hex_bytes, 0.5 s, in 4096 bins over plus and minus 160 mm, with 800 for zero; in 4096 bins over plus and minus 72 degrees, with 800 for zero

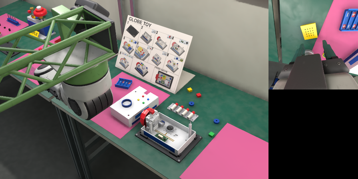R -296 1020 1315, 0 100 -1, 98 0 -21, 64. Base. Camera 1068, -5 64 77, 100 8 0

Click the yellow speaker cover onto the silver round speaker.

8237BF8417FF8057FD51E800800800
